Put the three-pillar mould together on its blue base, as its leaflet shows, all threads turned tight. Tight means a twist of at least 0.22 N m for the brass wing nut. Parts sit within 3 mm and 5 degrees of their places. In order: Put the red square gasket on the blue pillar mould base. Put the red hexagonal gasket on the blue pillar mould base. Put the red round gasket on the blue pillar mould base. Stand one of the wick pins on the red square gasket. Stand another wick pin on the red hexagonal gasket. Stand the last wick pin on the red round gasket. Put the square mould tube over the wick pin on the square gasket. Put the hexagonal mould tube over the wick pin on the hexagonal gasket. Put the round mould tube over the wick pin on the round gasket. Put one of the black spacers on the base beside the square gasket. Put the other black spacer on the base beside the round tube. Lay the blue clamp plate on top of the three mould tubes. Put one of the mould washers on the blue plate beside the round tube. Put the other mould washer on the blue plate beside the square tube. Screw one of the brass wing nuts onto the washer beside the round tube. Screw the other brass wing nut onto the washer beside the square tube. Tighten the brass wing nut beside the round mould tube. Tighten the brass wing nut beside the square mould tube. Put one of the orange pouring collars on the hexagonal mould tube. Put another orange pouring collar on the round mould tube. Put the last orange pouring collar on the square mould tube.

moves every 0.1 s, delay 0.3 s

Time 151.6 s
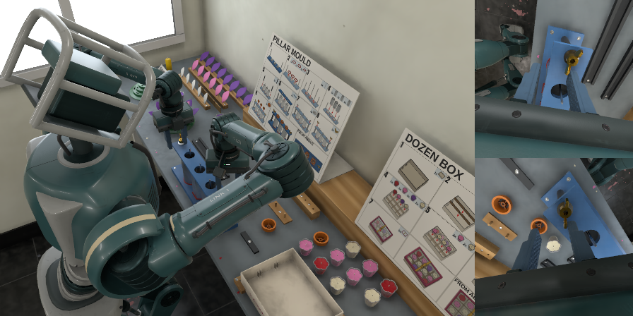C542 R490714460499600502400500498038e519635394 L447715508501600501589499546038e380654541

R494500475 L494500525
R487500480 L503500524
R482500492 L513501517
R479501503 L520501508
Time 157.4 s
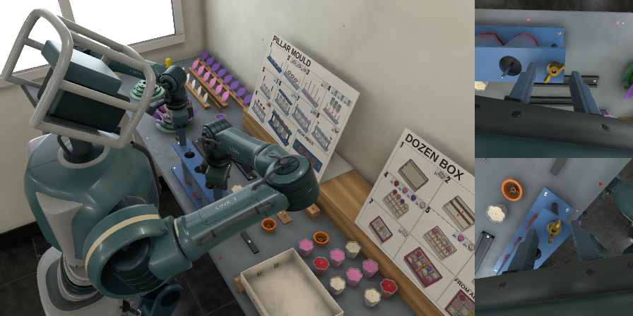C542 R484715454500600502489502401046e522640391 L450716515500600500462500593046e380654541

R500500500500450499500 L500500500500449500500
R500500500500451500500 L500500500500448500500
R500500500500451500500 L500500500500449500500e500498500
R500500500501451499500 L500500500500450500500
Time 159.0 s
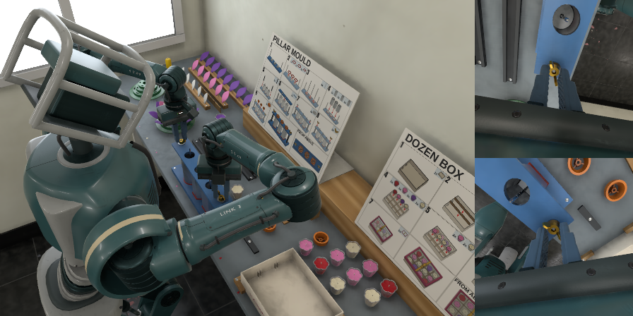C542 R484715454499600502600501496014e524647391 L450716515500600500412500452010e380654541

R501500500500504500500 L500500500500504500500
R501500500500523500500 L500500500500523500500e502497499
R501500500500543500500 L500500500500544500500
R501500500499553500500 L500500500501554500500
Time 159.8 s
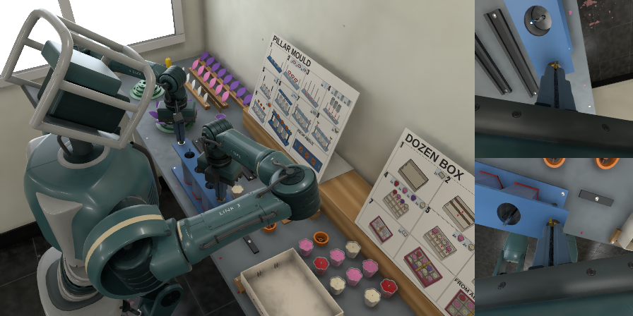C542 R484715454500600502579501439003e524646391 L450716515500600500401500514003e380654541

R501500500499555501500 L500500500501556500500
R501500500500556501500 L500500500500556500500
R501500500500555501500 L500500500500556499500
R501500500500555501500e496489500 L500500500500556499500e499499499
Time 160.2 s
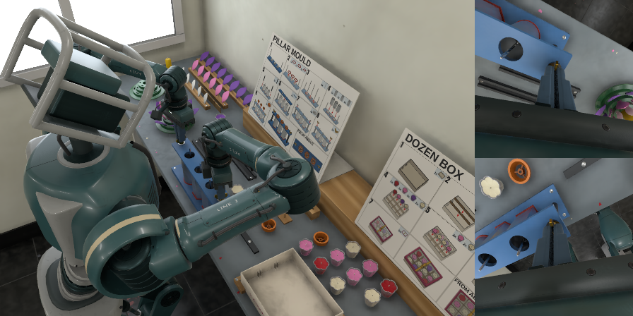C542 R484715454500600501511501401003e523642391 L450716515500600500443500582003e380654541

R501500500500555501500 L500499500500556500500
R501500500500556501500 L500499501500556500500
R501500500500552500500 L500499501500552500500
R501500499500533500500 L500499501500533500500
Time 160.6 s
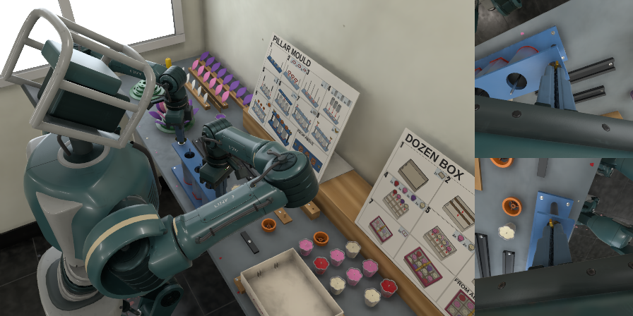C542 R484715454500600501436501423003e521639392 L450716515500600500522500598003e380654541

hold
hold
hold
R501500499500518500500e497493500 L500499501501518499500
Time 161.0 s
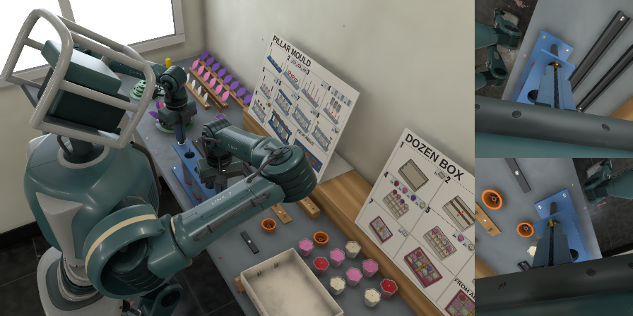C542 R484715454499600501404500472003e520635392 L450716515499600500573500568003e380654541

R501500499500535500500 L500499501501536499500
R501500499500542500500 L500499501500544500500e499498500
R501500499500541500500 L500499501500541500500
R501500499500527500500 L500499501500526500500
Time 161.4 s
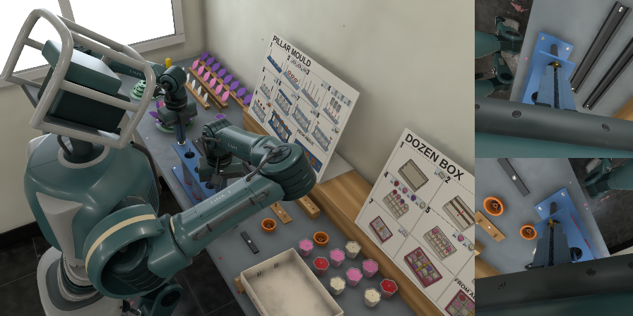C542 R484715454499600502401499489003e519634392 L450716515500600501584500554003e380654541

L500499501500511500500
hold
hold
L500499501500512500500
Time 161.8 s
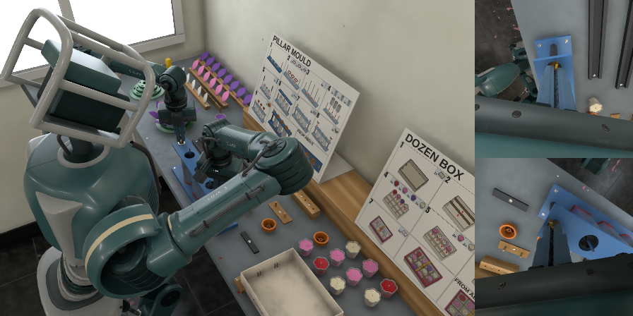C542 R484715454499600502405499533003e518631392 L450716515500600500600500510003e380654541

L500499501500524500500
L500499501501530500500
L500499501501528500500
L500499501501519500500
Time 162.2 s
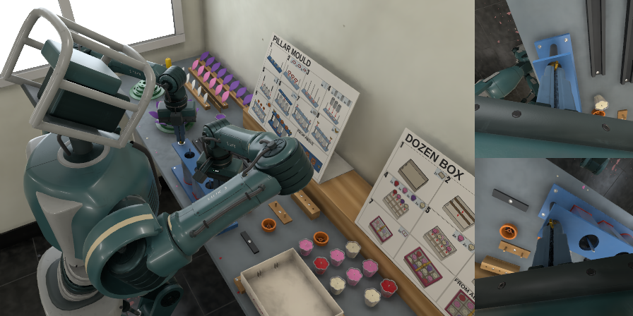C542 R484715454499600502406499533003e518631392 L450716515500600500600500498003e380654541

hold
hold
hold
R501500499500501500525 L500499501500501500525
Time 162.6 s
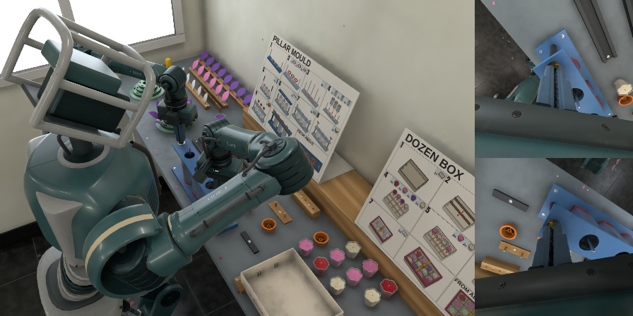C542 R484715454499600502406499533003e518631392 L450716515500600500595500468003e380655541

hold
hold
hold
hold
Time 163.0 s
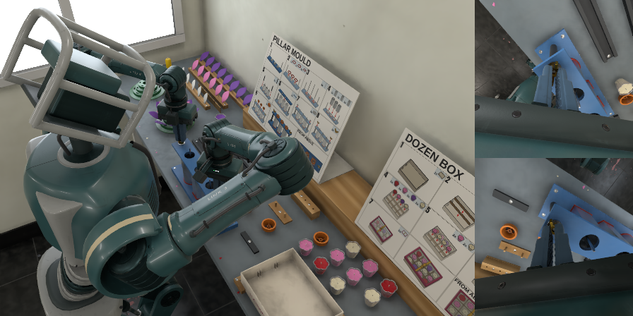C542 R484715454499600502406499533010e518631392 L450716516500600500594500467012e380655541

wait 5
R499500501
hold
hold
hold
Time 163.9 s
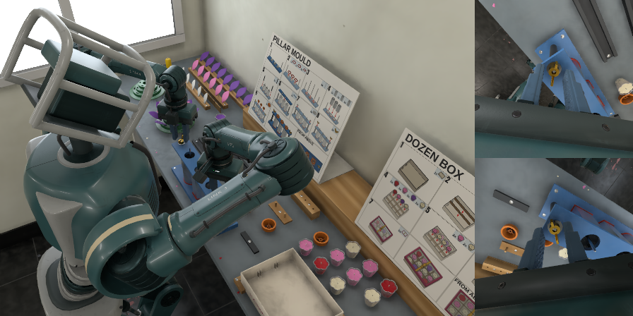C542 R485715454499600502406499534028e518631392 L450716516500600500594500466028e380655541

R500493500
R500484500 L500499500
R500471500 L500493500
R501461498 L501486499e501492499
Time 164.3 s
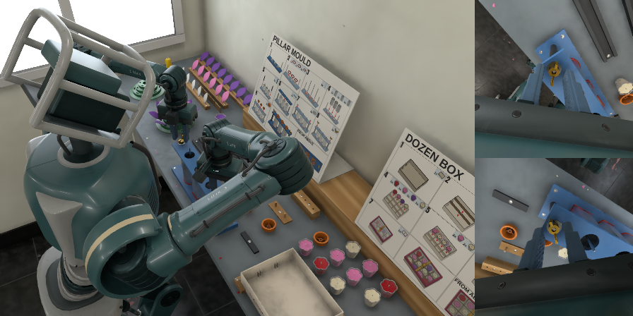C542 R484715454499600502406499534028e518631392 L450716516500600500594500466028e380655541

R506459492499497500500 L502480498
R513465484499493500500 L504479496
R522479474500489500500 L512487489
R530491464500484499500e511503454 L522495480500500500507
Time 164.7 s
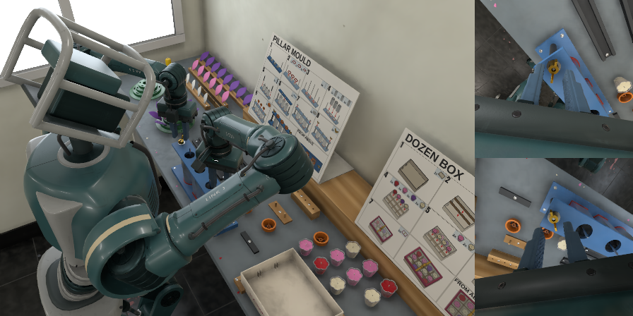C542 R484706454499600502406499534028e517626389 L450714516500600500594500466028e380653541

R537497454500480499500e511510444 L535499469501499500500
R541499449499478500500e509516437 L544500460500499500508
R543501446499477500500e505521435 L550500454500499500500
R543501446499477500500e499523437 L552500453500498500505
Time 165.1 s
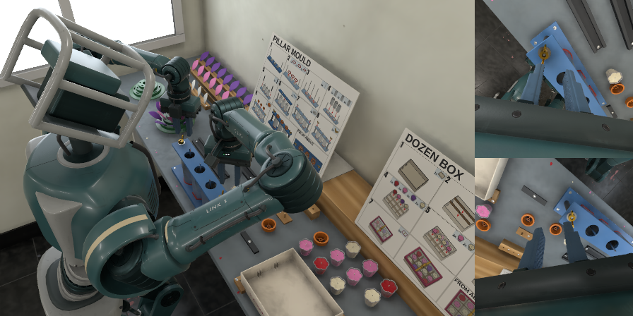C542 R493693444500600502402499518028e519625373 L455707511500600500594500466032e387648541

R543501447499477500500e494524440 L552500452
R543501447499477500500e489525445 L553500452499499499505
R544500447499477499500e485524450 L553500452499499499500
R544500447499477499500e482522455 L553502453500498499508
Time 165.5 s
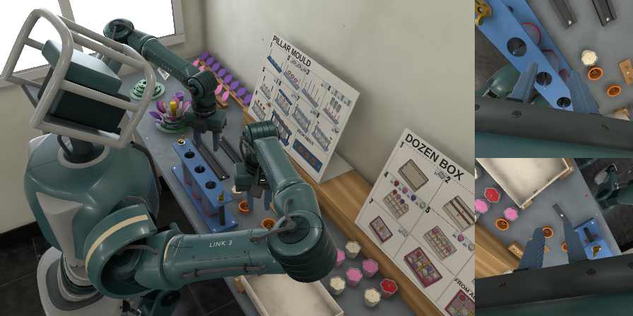C542 R511693421500600502401500485028e521633345 L476707492499600501595501468045e417638536

R543500447499477499500 L552509453
R542500448499478500500 L549518456
R538500454499480500500 L542531463499499499500
R531500463499484499500 L532540473
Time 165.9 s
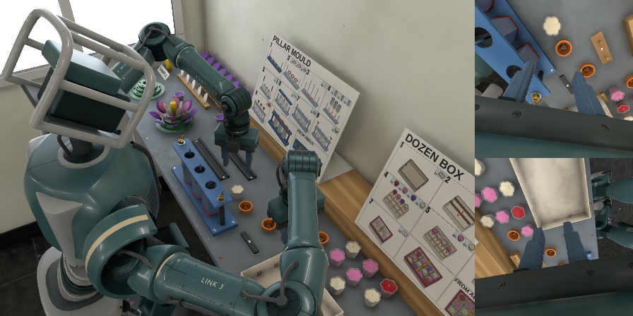C542 R529693398500600502412501452028e515643323 L498707472500600501595501470058e444635521

R521500475499489499500 L520543484500499499500
R513500485499493500500 L510540493
R507500493 L504530499
L502518501
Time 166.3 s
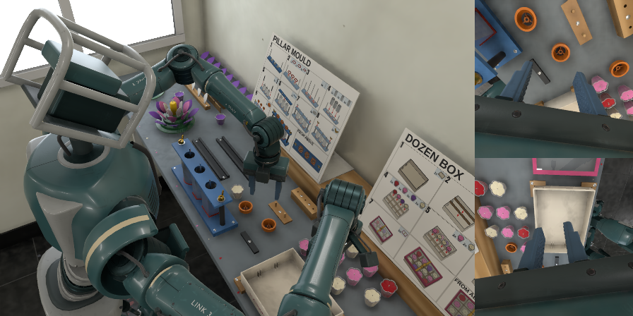C542 R543693380500600501428501431028e508651313 L514717456499600500596501471058e462645504

L500508501
hold
hold
L500500500
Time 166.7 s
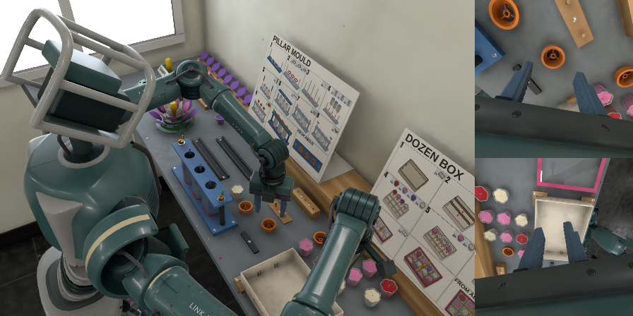C542 R548693374500600500434500425028e507652312 L518732453500600501596500472058e466652501

L500501500
L500505500
L500511501e502502497
L500518501
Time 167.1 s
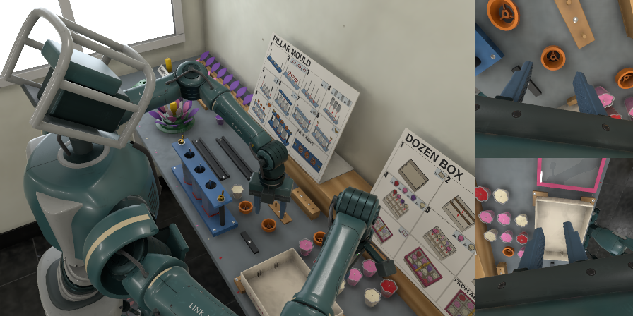C542 R548693374500600500434500425028e507652312 L518733453500600501596500472058e465653501

L500522501
L500523501
L500520501
L500514500
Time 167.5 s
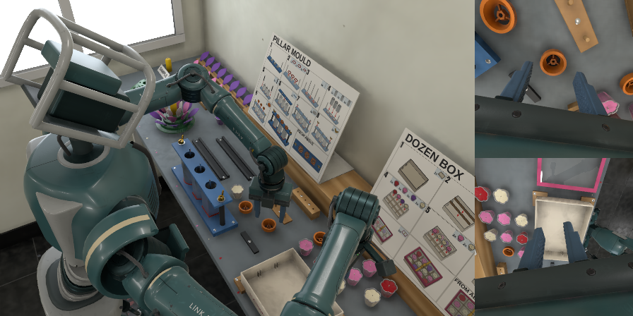C542 R548693374500600500434500425028e508652312 L518739453500600501596500472058e466654500

L500509500
L500504500
hold
hold
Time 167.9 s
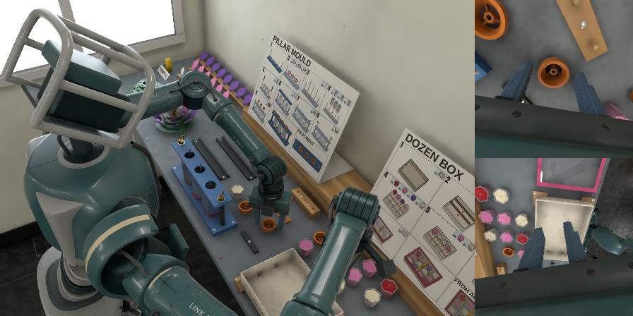C542 R548693374500600500434500425028e508652312 L518746453500600501596500472058e467659499

L500500500500500500460
L500500500500500500460
L500500500500500500460
L500500500500500500460
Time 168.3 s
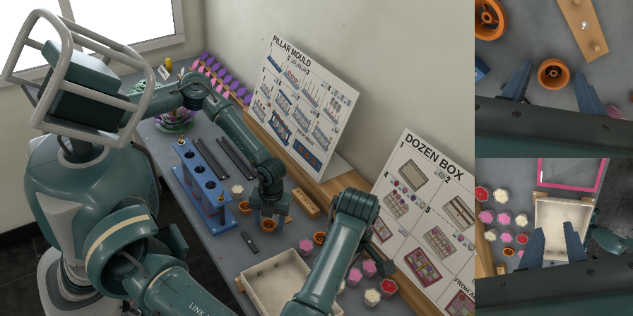C542 R548693374500600500434500425028e508652312 L517747453500600501596500472057e467660499

L500500500500500500490
L500500500500500500490
L500500500500500500490
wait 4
L500494500
L499487501
L496475503
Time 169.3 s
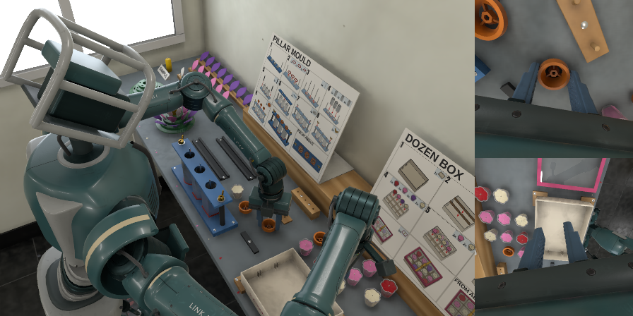C542 R548693374500600500434500425028e508652312 L517747453500600501596500472041e467660499

L492464507
L484454514
L475450521500500501500
L465448529
